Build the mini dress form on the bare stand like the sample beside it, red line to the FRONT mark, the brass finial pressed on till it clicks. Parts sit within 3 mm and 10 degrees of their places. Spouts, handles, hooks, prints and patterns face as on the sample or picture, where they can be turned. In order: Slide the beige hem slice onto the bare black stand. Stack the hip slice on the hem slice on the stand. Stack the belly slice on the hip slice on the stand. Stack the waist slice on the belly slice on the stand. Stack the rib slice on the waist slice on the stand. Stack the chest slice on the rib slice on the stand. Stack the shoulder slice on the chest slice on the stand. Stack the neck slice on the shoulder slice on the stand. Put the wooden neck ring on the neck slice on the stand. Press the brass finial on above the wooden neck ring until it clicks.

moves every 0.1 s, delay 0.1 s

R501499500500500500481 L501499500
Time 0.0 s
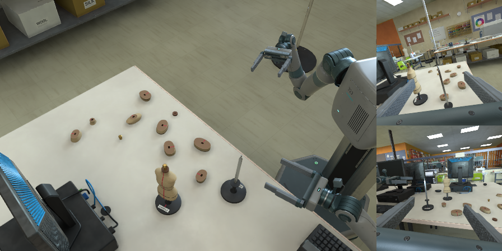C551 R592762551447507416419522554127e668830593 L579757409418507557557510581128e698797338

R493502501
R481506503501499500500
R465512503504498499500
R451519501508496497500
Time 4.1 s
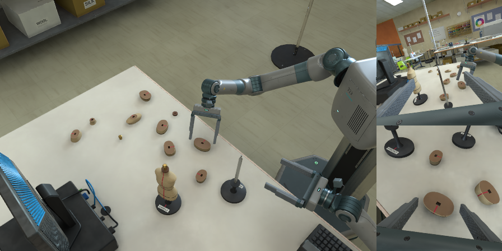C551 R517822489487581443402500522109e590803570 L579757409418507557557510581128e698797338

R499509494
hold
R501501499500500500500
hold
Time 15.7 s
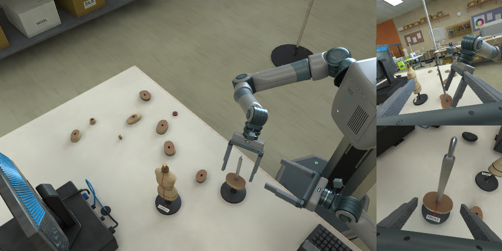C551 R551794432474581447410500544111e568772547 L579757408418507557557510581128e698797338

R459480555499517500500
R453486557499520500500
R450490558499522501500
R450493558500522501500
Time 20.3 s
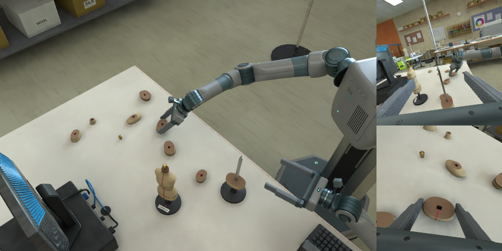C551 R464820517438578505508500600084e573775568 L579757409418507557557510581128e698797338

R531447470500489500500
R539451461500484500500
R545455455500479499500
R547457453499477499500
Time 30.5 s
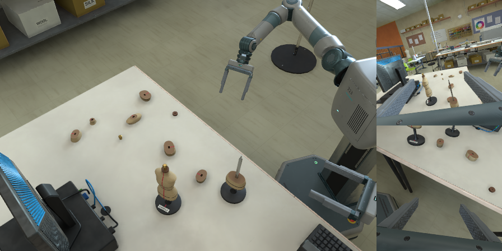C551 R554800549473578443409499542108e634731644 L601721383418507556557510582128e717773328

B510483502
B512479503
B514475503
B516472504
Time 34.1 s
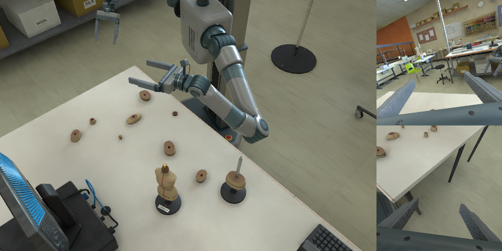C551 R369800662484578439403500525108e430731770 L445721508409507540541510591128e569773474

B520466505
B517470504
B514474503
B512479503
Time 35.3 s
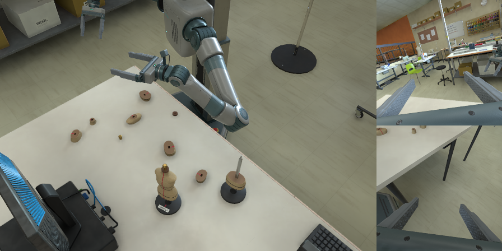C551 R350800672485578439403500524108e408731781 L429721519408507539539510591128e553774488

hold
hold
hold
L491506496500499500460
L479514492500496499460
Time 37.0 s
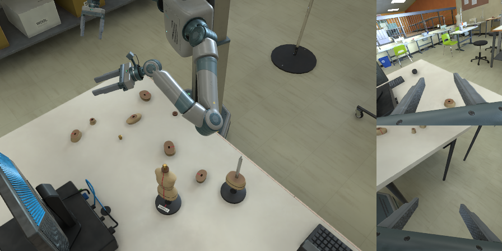C551 R349800672485578439403500524108e408731781 L394748504408533478480507598075e514776482

L471528491503476492500
L472529492504476492500
L473530493505477492500e435509522
L474531495506477492500e441498519
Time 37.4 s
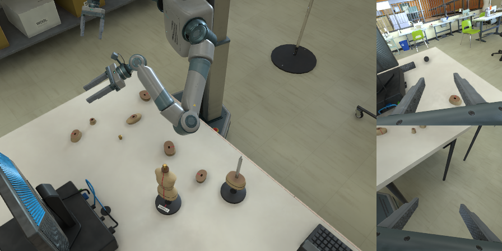C551 R349800672485578439403500524108e408731781 L386756502418541460458506591075e491781488

L475532496506477492500e447488515
L475532498506477493500e451480512
L476532500506477493500e453478512
L477532501507477494500e454477514
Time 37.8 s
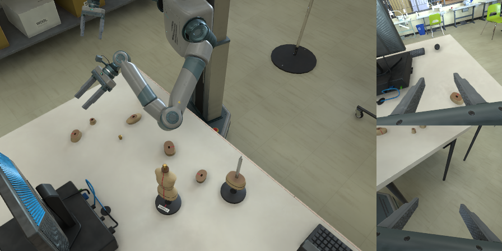C551 R349800672485578439403500524108e408731781 L377767501435551444437504578075e474776493

L478533503507477494500e454476516
L479533505508477495500e455477519
L480534507508477495500e456478521
L481534509509477496500e458479523
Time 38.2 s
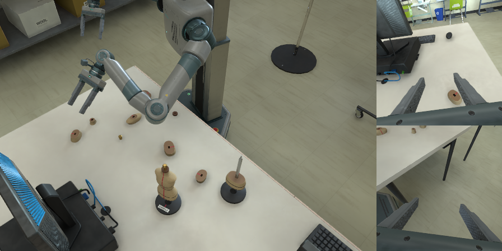C551 R349800672485578439403500524108e408731781 L368779502457561433418503556075e460769498

L483535511509477497500e459482526
L484535513509477497500e461482527
L485535516509477498500e462483529
L487534518509477498500e464486531
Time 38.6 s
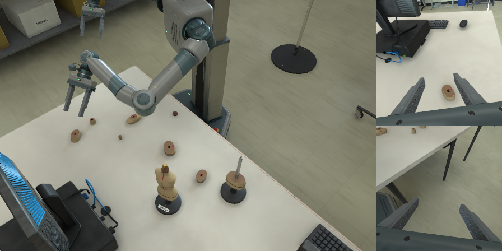C551 R349800672485578439403500524108e408731781 L363789505474568431407502537075e447763506

L489536519510477499500e466489532
L490537517510477500500e470491531
L493542509510479500500e477493525
L496546498509480501500e484495518
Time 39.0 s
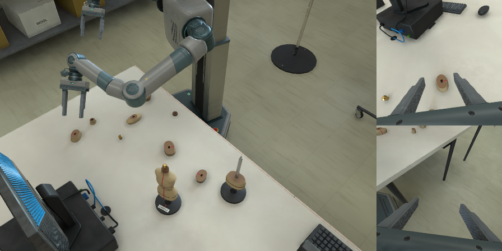C551 R349800672485578439403500524108e408731781 L359801511493575434401501511075e437760516

L499543489506485501500e491495510
L500535485504491501500e496495503
L501522488502496501500e500495499
hold
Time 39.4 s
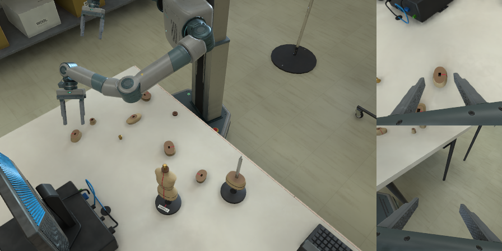C551 R349800672485578439403500524108e408731781 L358815508503579439400501495075e435758518

hold
hold
hold
L501506495e500498500
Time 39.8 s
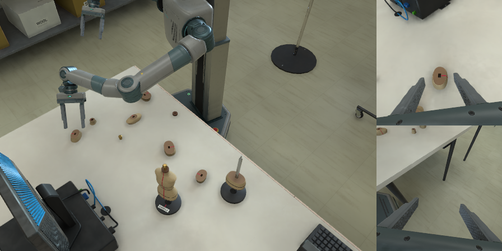C551 R349800672485578439403500524108e408731781 L358817507503579439400500495075e435758517

L501513490500499500500e500496500
L502518486
L502518485
L502516486
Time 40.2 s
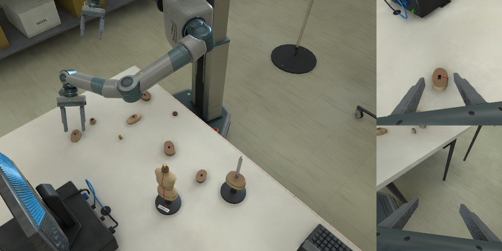C551 R349800672485578439403500524108e408731781 L358822503504579439400500494075e435757517

L502514489
L501509492
hold
hold
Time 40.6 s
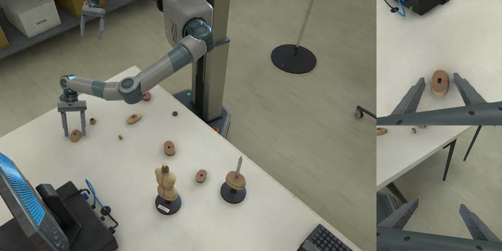C551 R349800672485578439403500524108e408731781 L358825500504579439400500494075e436759516

hold
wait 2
L501499500500500500462
hold
hold
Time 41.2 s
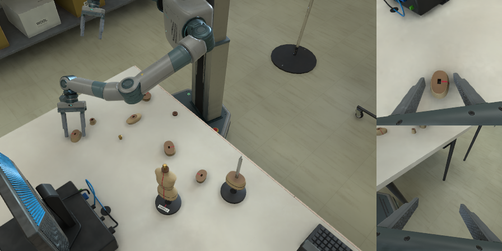C551 R349800672485578439403500524108e408731781 L358825500504579439400500494048e436759516

hold
L502497500
L502486500
L502472501501501500500
L506456506501504500500
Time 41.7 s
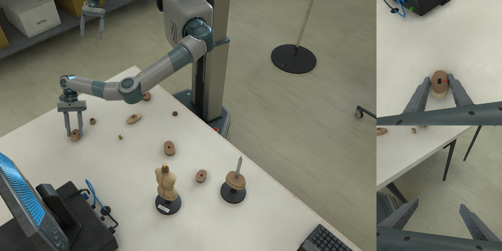C551 R349800672485578439403500524108e408731781 L358822500504579439400500494048e436757516

L512447512500509500500e510468480
L517448519500515500500e516462474
L520455523500520500500e520464472
L522461525501523500500
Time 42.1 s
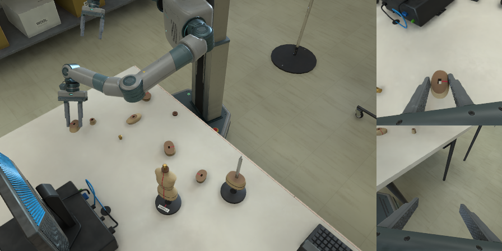C551 R349800672485578439403500524108e408731781 L362806505495579439400499508048e441747508

L522464526501525499500
L522464527500525499500
L522464528500525499500
L522465529500526500500
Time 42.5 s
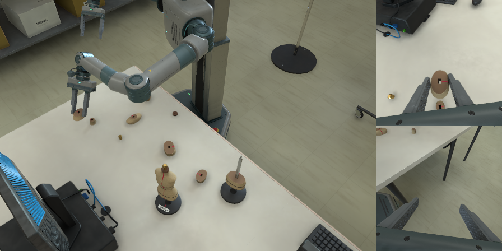C551 R349800672485578439403500524108e408731781 L368795514478579443406500535048e449739499

L522465528500526500500
L523465529500526500500
L523464529501525499500
L523464529501525499500
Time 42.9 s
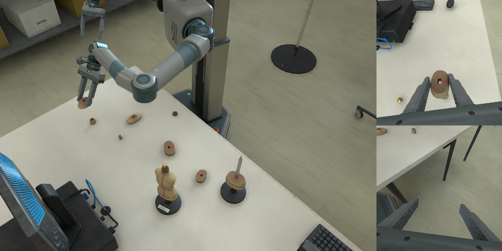C551 R349800672485578439403500524108e408731781 L376782525461579453422500563048e457733493

L523464529500526499500
L523465529500526500500
L523465530500526500500e523480488
L524464530501524500500e522478490
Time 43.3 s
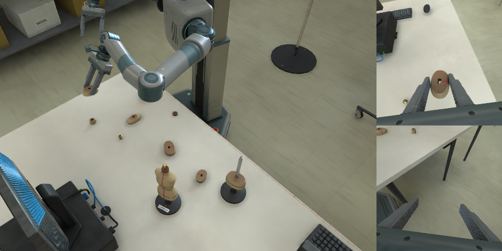C551 R349800672485578439403500524108e408731781 L383771534450579465443500582048e465727489

L524464530500523500500
L522468526500517500500
L518474521500511500500
L512483513
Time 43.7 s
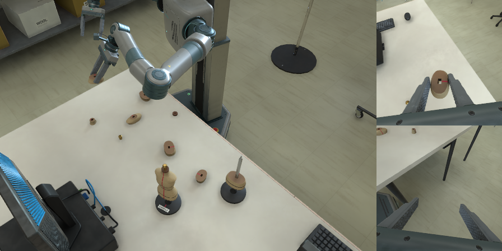C551 R349800672485578439403500524108e408731781 L388762542444579475459500591048e470720487

hold
hold
L502498500500501500500
hold
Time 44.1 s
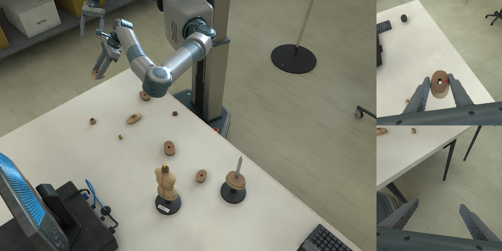C551 R349800672485578439403500524108e408731781 L390760544444579476461500592048e470719487

hold
hold
B499502501
B497508505
B494517510
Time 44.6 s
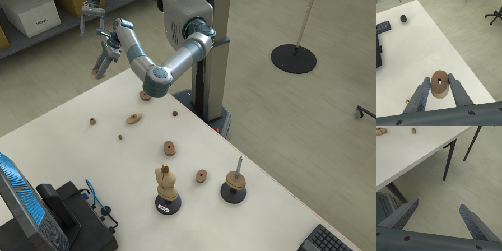C551 R349800671485578439403500523108e409731779 L390760543444579476461500592048e472719486

B490527515
B486535519
B483542524
B480549528
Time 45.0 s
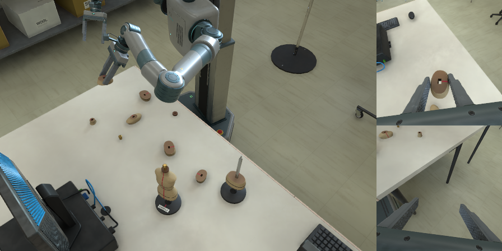C551 R361800651489578438402500517108e413731764 L409760526446579473455500589048e493719475

B478554531
B476558533
B475561535
B474564536
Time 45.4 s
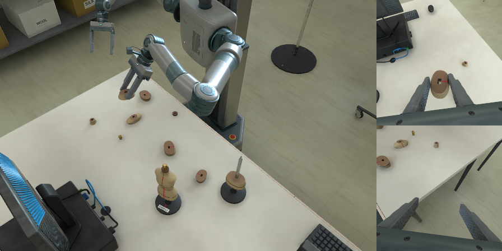C551 R381800620495578437400500508108e422731738 L442760500449579467447500585048e531719458

B473564537
B473563537
B474561536
B476559534
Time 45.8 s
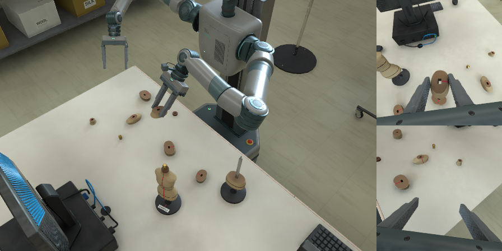C551 R408800588502578437400500497108e436731709 L482760476452579462438500578048e574719443

B478554531
B481548528
B484542524
B487535520
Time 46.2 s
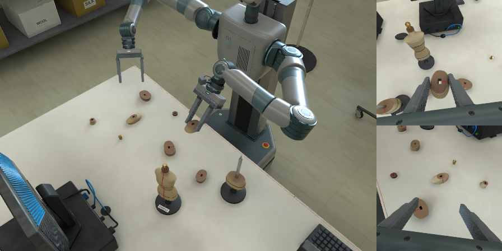C551 R431800565507578438401499488108e448731688 L514760459456579458431500573048e609719435

B490526515
B493517510
B496508505
hold
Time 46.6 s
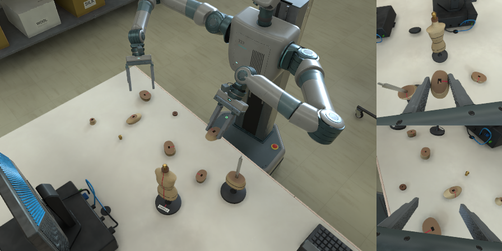C551 R441800557509578438401499485108e453731681 L527760454457579457429500570048e623719433

hold
hold
hold
hold
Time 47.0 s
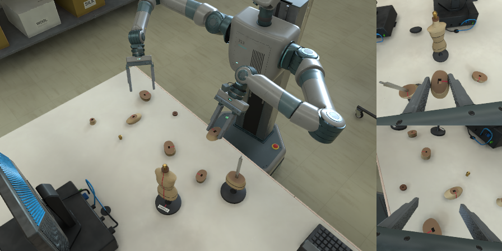C551 R440800558509578438401500485108e453731681 L526760455458579457429500570048e622719433

L509492495500503500500
L514486491500508500500
L520480487500514500500
L523479486500519500500
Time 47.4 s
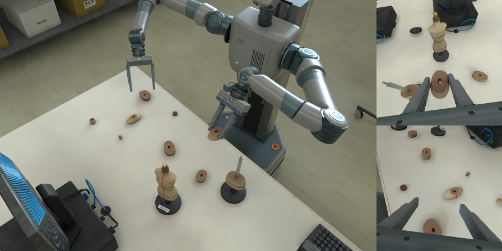C551 R440800558509578438401500485108e453731681 L529758453456580459432500574048e630719433

L523478485500523501500
L523479486500525501500
L523479486500525501500
L524480486500525501500
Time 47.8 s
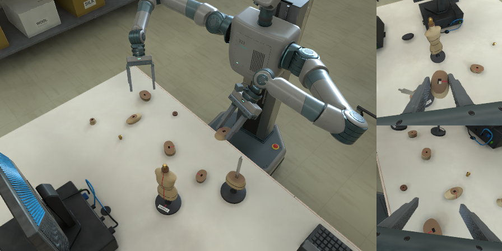C551 R440800558509578438401500485108e453731681 L536751448447580471452500588048e648721434

L524481485500526500500
L525482485500526500500
L526483485500526500500
L527485485500526501500
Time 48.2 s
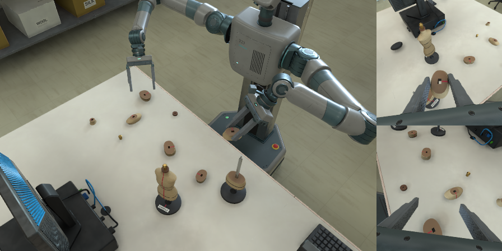C551 R440800558509578438401500485108e453731681 L544745443440580490483500598048e662724437

L528487485499526501500e526507508
L529491484499526501500e521506507
L530495484499525500500e518506506
L530499483500525500500
